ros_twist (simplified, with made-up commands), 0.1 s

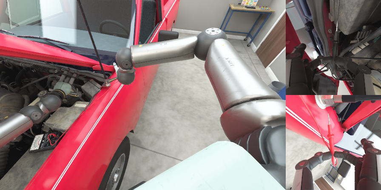R 690 -174 1196, 79 -17 -60, 62 19 76, 3, tips 0 -13 128, 23 78 145, 0 8 130, -23 88 140. L 810 137 1149, 91 -27 -32, -16 49 -85, 3, tips 0 12 128, 23 -78 145, 0 -8 131, -23 -77 145. Base. Head -25 48. Camera 128 -33 1645, 60 -28 -74, -42 -91 0

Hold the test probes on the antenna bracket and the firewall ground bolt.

right_twist: {linear: {x: 0.039, y: 0.008, z: -0.018}, angular: {x: 0.00, y: 0.01, z: -0.18}}
right_gripper: {position: 0.000}
right_thumb: {thumb_x: 0.000, thumb_y: 0.000, thumb_z: 0.000}
right_index: {index_x: 0.000, index_y: 0.000, index_z: 0.000}
right_middle: {middle_x: 0.000, middle_y: 0.000, middle_z: 0.000}
right_ring: {ring_x: 0.000, ring_y: 0.000, ring_z: 0.000}
left_twist: {linear: {x: 0.000, y: 0.000, z: 0.000}, angular: {x: 0.00, y: 0.00, z: 0.00}}
left_gripper: {position: 0.000}
left_thumb: {thumb_x: 0.000, thumb_y: 0.000, thumb_z: 0.000}
left_index: {index_x: 0.000, index_y: 0.000, index_z: 0.000}
left_middle: {middle_x: 0.000, middle_y: 0.000, middle_z: 0.000}
left_ring: {ring_x: 0.000, ring_y: 0.000, ring_z: 0.000}
cmd_vel: {linear: {x: 0.000, y: 0.000}, angular: {z: 0.00}}
head: {pan: 0.00, tilt: 0.00}
